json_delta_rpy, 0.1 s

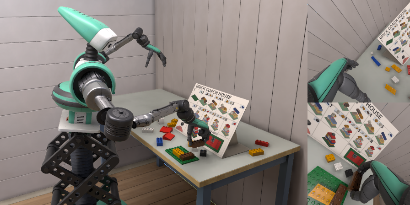R 510 -277 852, 1 0 -100, 97 25 1, 58, tips 16 10 124, 23 83 125, 6 83 125, -10 43 56, -22 42 51. L 448 312 1113, 0 0 -100, -100 -1 0, 96, tips 15 12 123, 21 -106 124, 4 -106 125, -13 -107 122, -28 -104 102. Base. Camera 49 -1446 1426, 20 93 -30, 98 -22 -1

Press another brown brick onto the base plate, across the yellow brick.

{"right": {"position": {"x": -13.1, "y": 18.3, "z": -2.8}, "rotation": {"roll": -0.3, "pitch": 0.2, "yaw": 0.8}, "grip": 0.44}}
